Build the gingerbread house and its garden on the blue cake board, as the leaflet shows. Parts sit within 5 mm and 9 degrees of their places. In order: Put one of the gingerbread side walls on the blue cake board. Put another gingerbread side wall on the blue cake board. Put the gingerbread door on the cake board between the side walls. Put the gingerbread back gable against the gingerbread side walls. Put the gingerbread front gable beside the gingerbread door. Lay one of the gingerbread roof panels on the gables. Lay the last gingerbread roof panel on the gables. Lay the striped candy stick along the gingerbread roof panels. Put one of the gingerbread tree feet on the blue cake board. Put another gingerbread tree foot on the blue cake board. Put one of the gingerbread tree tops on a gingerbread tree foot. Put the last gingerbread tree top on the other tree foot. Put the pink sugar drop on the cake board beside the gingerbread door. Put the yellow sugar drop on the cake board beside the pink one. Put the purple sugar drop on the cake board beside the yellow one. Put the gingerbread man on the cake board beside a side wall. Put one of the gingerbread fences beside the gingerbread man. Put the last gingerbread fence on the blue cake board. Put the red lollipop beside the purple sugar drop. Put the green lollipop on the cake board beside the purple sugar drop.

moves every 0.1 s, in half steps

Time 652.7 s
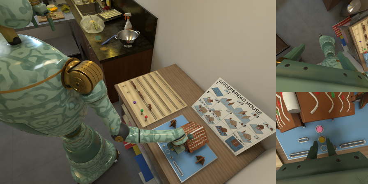C551 R562726324512599506547500412028e484668322 L367610456500600500596500472110e297562436

R480426524498486500508
R463448550496474501500e475516519
R451472569496464503500
R446488576496462503500
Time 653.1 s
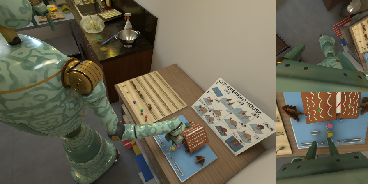C551 R556715333511599506561498421036e479670325 L367610456500600500596500472110e297562436

R444496578496460503500
R444498578496460503500
R444498578496460503500
R442500579496460503500
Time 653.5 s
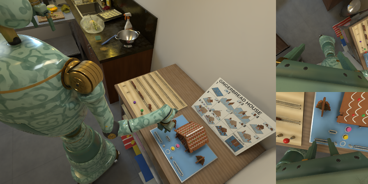C551 R545714350508599506581497441036e472673329 L367610456500600500596500472110e297562436

R442500579498460502500
R444498578498460502500
R446498578496460503500e481508528
R446498578496460503500e484508532
